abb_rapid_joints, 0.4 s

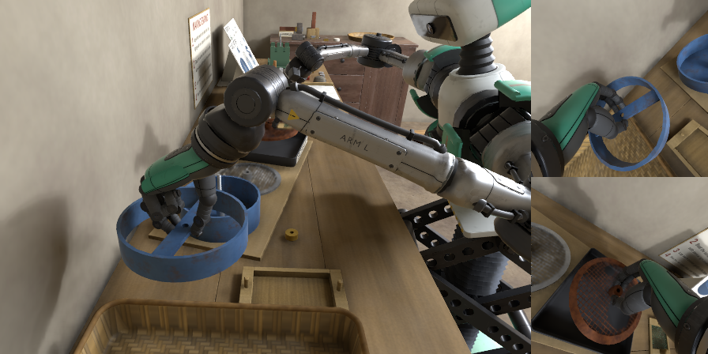R joints 115 58 -92 117 63 -78 68, 560 -180 95, -1 0 -100, 99 -10 -1, 15, tips 16 33 124, 23 64 125, 6 61 124, -11 43 56, -22 41 51. L joints 143 81 -110 89 94 -70 2, 568 470 183, 1 0 -100, -100 10 -1, 19, tips 15 -30 124, 24 -64 125, 6 -64 124, -10 -43 56, -22 -42 51. Torso joints 139. Base. Camera 391 866 486, 15 -87 -48, -98 -18 2
T_ROB_R: MoveAbsJ [114.6,57.6,-91.7,117.3,63.3,-78.4,68.3], vmax, fine, tool0;
T_ROB_R: g_MoveTo 15.0;
T_ROB_R: Set_thumb [15.6,32.5,123.8];
T_ROB_R: Set_index [23.3,63.6,124.9];
T_ROB_R: Set_middle [6.2,61.5,124.4];
T_ROB_R: Set_ring [-10.5,42.6,56.3];
T_ROB_R: Set_little [-21.9,41.2,51.3];
T_ROB_L: MoveAbsJ [143.4,81.3,-110.4,88.7,94.1,-69.6,1.5], vmax, fine, tool0;
T_ROB_L: g_MoveTo 18.7;
T_ROB_L: Set_thumb [14.6,-29.9,123.8];
T_ROB_L: Set_index [23.7,-63.7,124.6];
T_ROB_L: Set_middle [5.5,-63.7,124.3];
T_ROB_L: Set_ring [-10.2,-42.8,56.1];
T_ROB_L: Set_little [-22.1,-42.2,50.7];
Set_torso [138.6];
Set_base [0.0,0.0,0.0];

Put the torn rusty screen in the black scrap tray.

T_ROB_R: MoveAbsJ [113.4,58.0,-92.3,117.8,61.7,-77.7,68.9], vmax, fine, tool0;
T_ROB_R: g_MoveTo 0.3;
T_ROB_R: Set_thumb [17.8,49.2,117.9];
T_ROB_R: Set_index [21.8,53.5,121.5];
T_ROB_R: Set_middle [5.9,56.5,121.8];
T_ROB_R: Set_ring [-10.8,42.9,56.1];
T_ROB_R: Set_little [-21.5,41.3,51.3];
T_ROB_L: MoveAbsJ [143.5,81.3,-110.3,88.8,94.1,-69.8,1.6], vmax, fine, tool0;
T_ROB_L: g_MoveTo 4.1;
T_ROB_L: Set_thumb [16.1,-48.2,117.7];
T_ROB_L: Set_index [22.5,-54.5,121.8];
T_ROB_L: Set_middle [5.3,-54.1,120.0];
T_ROB_L: Set_ring [-10.6,-42.2,56.0];
T_ROB_L: Set_little [-21.7,-42.2,50.6];
